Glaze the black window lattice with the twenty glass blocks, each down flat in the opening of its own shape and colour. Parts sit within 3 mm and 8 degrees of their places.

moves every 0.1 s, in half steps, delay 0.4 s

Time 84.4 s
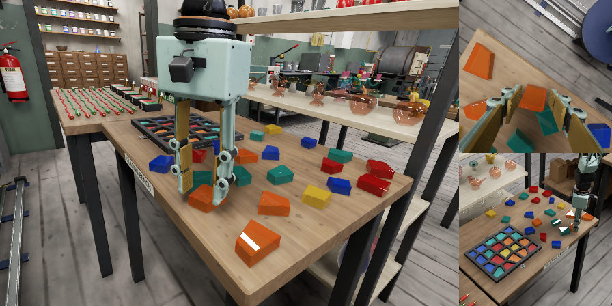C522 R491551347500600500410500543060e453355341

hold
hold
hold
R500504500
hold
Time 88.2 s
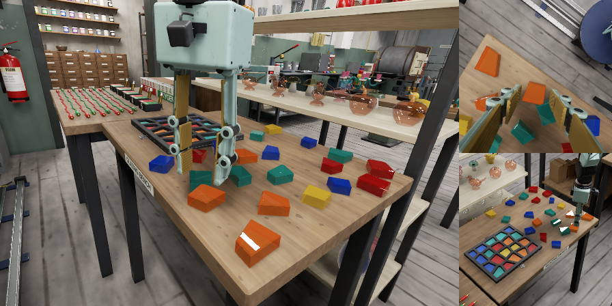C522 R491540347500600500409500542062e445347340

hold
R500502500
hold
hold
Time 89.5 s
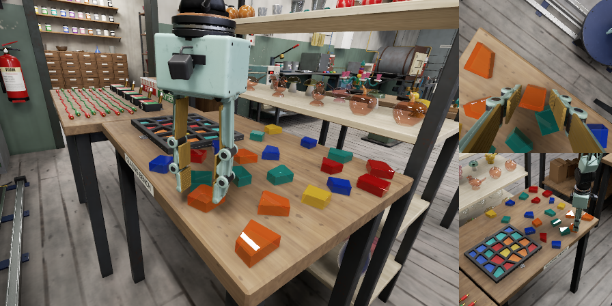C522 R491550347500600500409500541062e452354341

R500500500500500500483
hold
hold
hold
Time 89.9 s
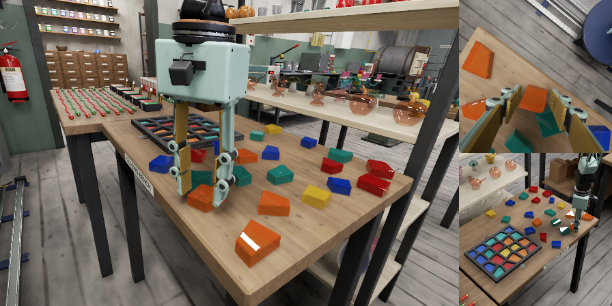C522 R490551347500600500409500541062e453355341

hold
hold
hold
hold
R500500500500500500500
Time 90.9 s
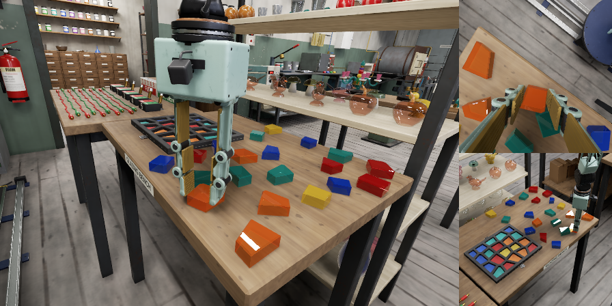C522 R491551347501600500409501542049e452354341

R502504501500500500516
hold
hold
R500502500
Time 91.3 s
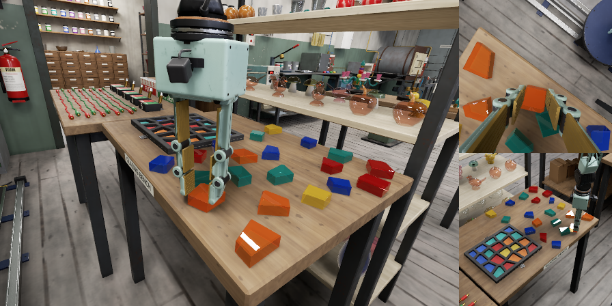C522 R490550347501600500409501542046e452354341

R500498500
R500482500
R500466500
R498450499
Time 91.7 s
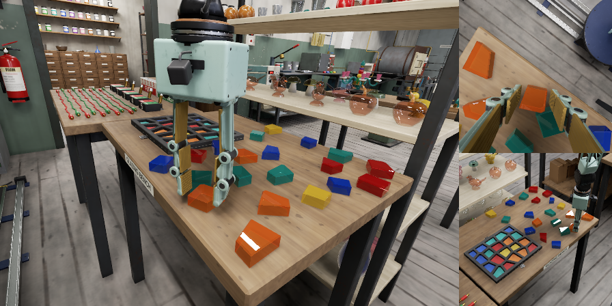C522 R491551347501600500409501542062e452355341

R500448500
R500464500
hold
hold
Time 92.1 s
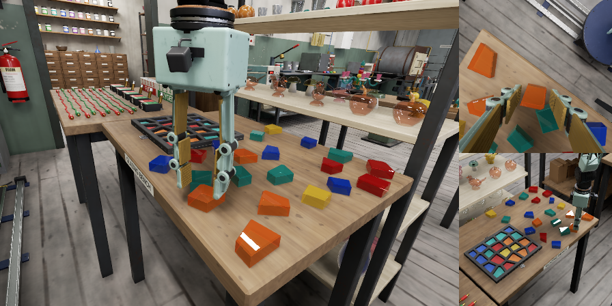C522 R490543347501600500409501542062e448350341

hold
R499502502499504502503
R499506502499506502500
R498510501500510500500
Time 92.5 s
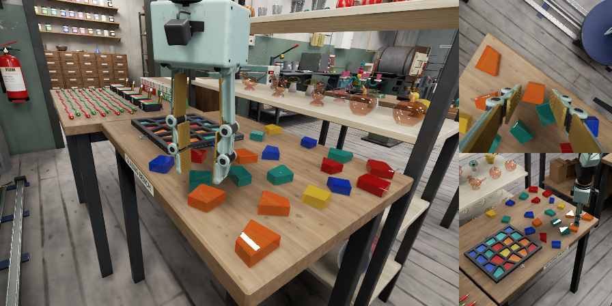C522 R490540347501600500409501542062e445346340

R498510501500512500500
R498510501500510500500
R500510500500506500500
hold
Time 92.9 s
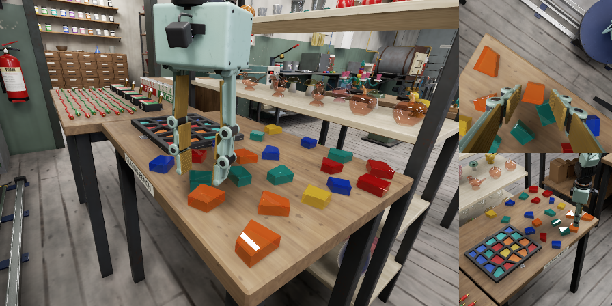C522 R490541347500600500412500547063e445347341

R500502500
hold
hold
R500516500
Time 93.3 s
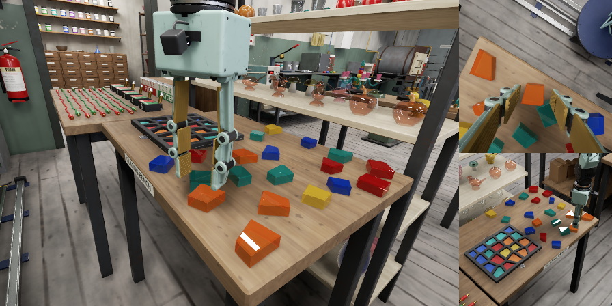C522 R490543347500600500413500550065e447349341

R499532502
R499538502
R500528500500500500495
R501518498
R500512500
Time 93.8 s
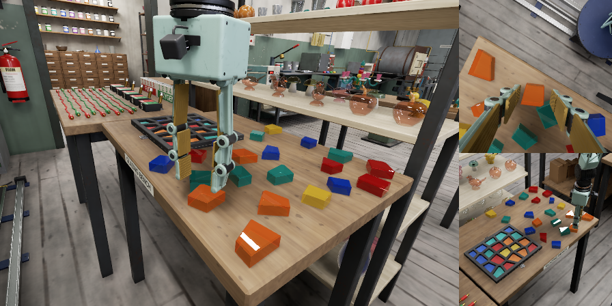C522 R490546347500600500413500550065e449351341

hold
R500502500
hold
R500500500501500498485
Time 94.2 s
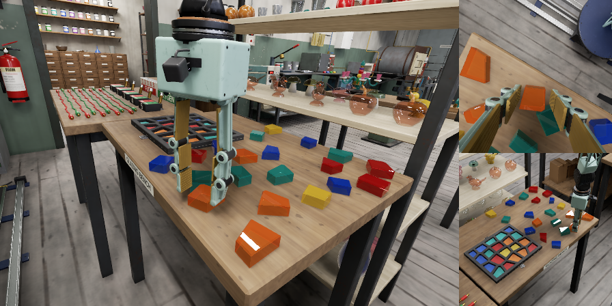C522 R490551347500600500413500550060e452355342

hold
hold
hold
hold
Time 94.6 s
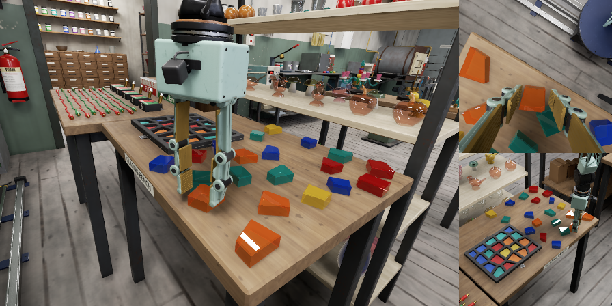C522 R490551347500600500413500550052e452355342

hold
R500504500499500502517
hold
hold
hold
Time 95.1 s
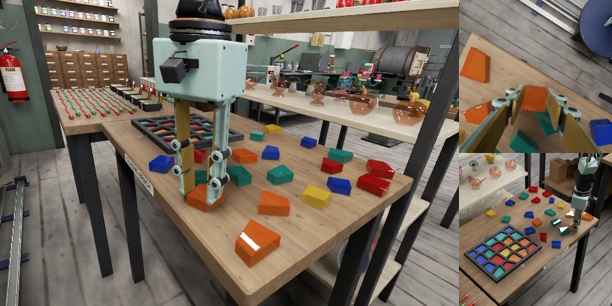C522 R490551347501600500413501550047e452354342

R500488500
R500470500
R500454500
R500446500
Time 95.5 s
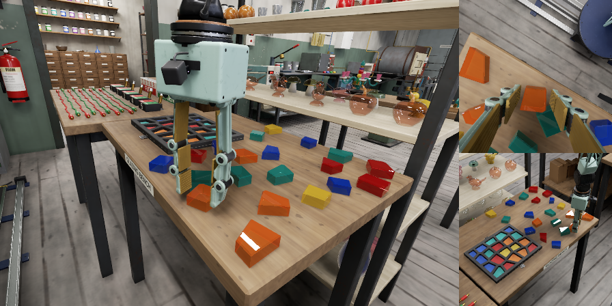C522 R490551347500600500413500550064e453355342

R500458500
R500478500
hold
hold
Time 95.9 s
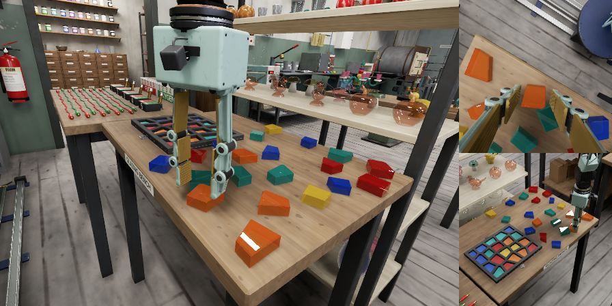C522 R490543347501600500413500550064e447348341

hold
R500502500500500500497
R498504501
R498508501
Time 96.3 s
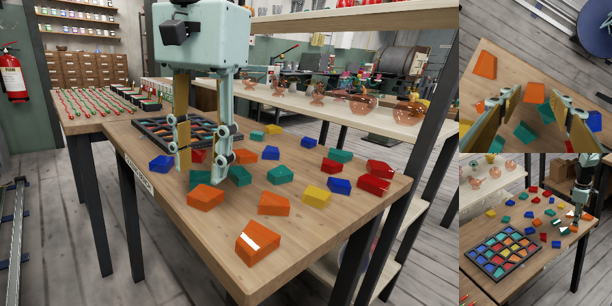C522 R490540347500600500413500550064e445346341

R498512501
R498512499500498500500
R500510500
hold
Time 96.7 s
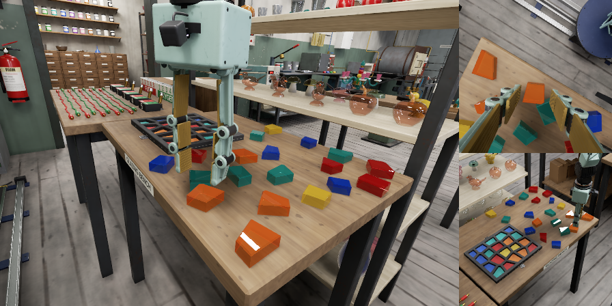C522 R490541347500600500413500550061e445347341

hold
hold
R500516500
R500532500
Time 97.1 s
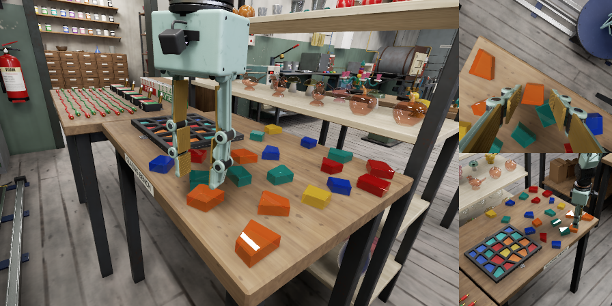C522 R490543347500600500413500549061e447348341

R500538500
R500530500
R500520500
R500510500
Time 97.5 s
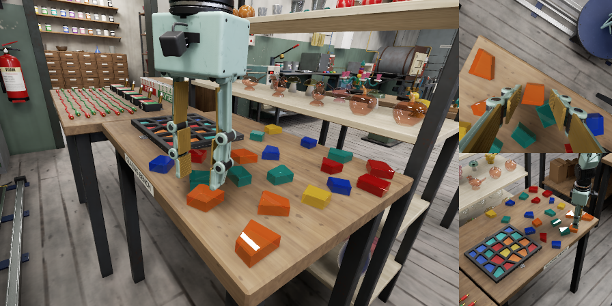C522 R490546347500600500413500549061e449351342

R498502499
R500502500500500500484
hold
hold
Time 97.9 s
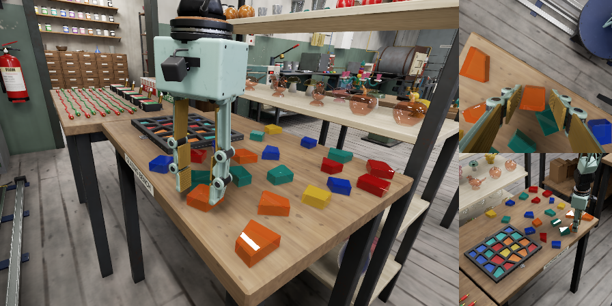C522 R490551347500600500413500549061e452354342

hold
hold
hold
R499504502
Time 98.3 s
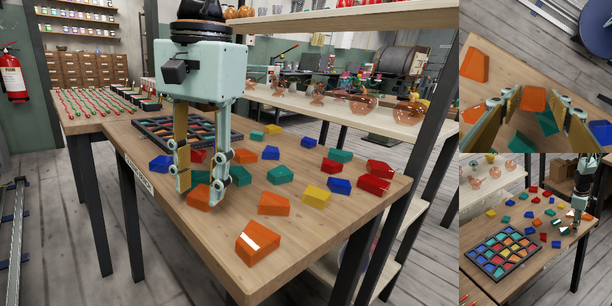C522 R490551347500600500413500549050e452355342

hold
hold
R500504500500500500516
hold
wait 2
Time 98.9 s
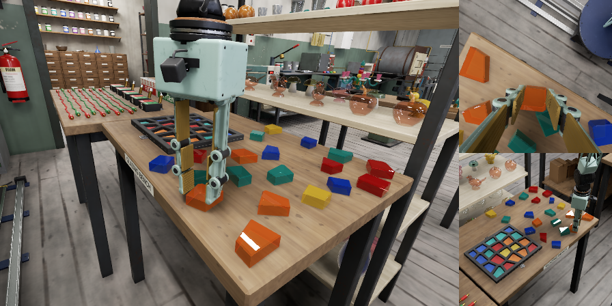C522 R490550347500600500413500549047e452354342

hold
hold
R500490500
R500472500
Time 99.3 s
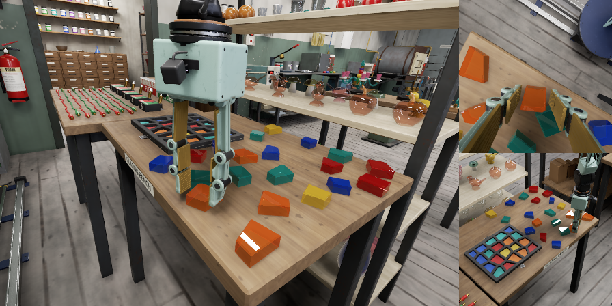C522 R489551347500600500413500549063e452355342

R500454500
R500446500
R500456500
hold
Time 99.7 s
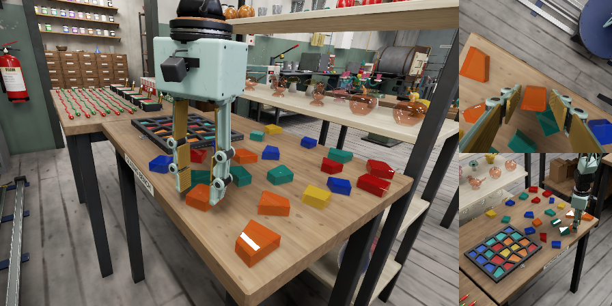C522 R490548347500600500413500549063e451352342

R500498500
hold
hold
R500502500500498500503
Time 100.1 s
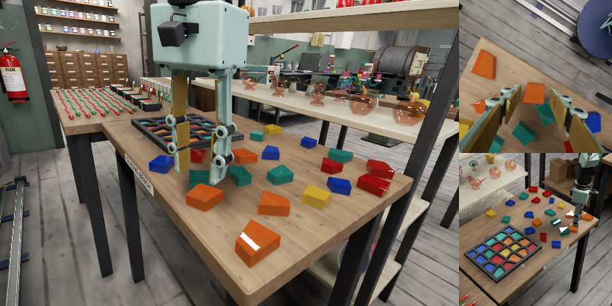C522 R489540347500600500413500549063e444346341

R500506500500496500500
R499508502500492500500
R499510502500490500500
R500510500500492500500
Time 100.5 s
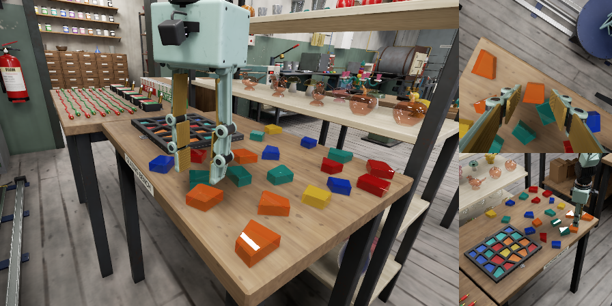C522 R489540347500600500413500549064e445346341

R500510500
hold
R498502499
hold
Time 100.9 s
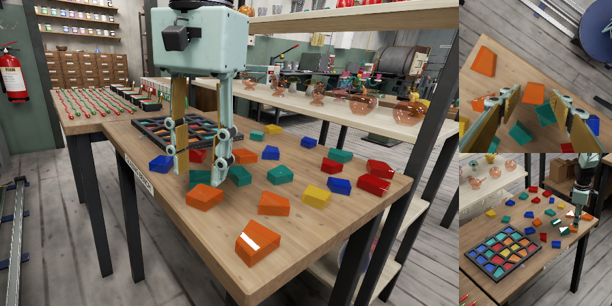C522 R489542348500600500410500544066e446348341

hold
R500516500
R500532500
R502538501
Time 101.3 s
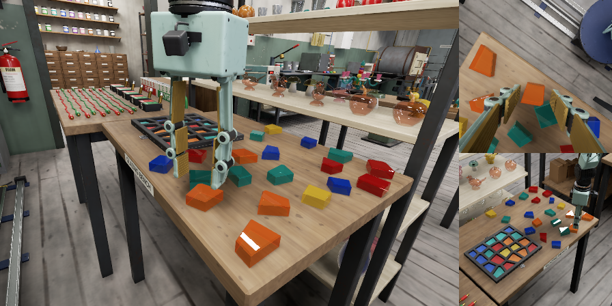C522 R489543347500600500410500543066e446348341

R502528501501498498494
R500520500
R500512500500500500500
hold
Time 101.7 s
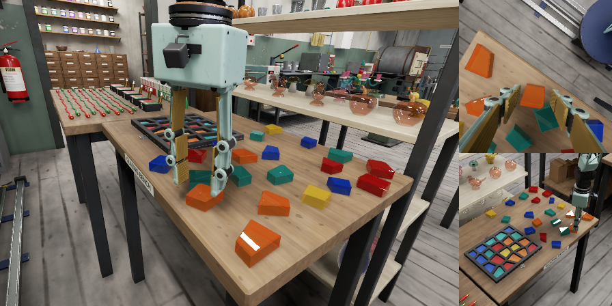C522 R489548347500600500410500543066e450352342

hold
hold
R500500500500500500485
hold
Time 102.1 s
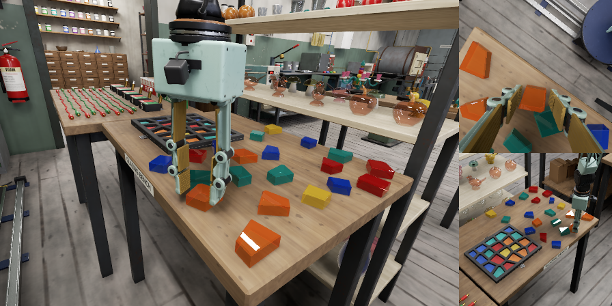C522 R489551348500600500410500543060e452354342

R498502499
hold
hold
hold
